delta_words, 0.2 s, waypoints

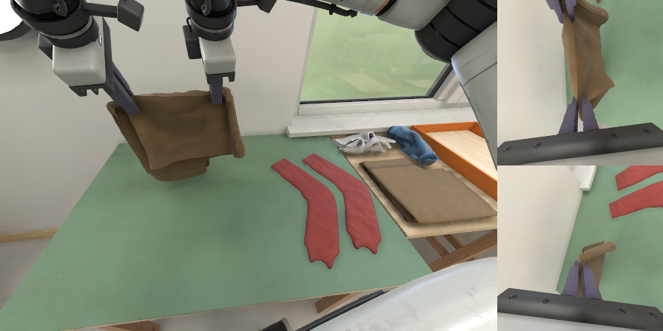R -79 172 430, -15 85 51, 24 53 -82, 9. L -257 172 378, -15 85 51, 24 53 -82, 10. Base. Head -20 43. Camera 481, 0 68 73, 100 0 0

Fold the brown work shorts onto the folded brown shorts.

R left 1 up 1 near 1 tipaway 0 close 3 L up 1 tipaway 0 close 4 B500500555
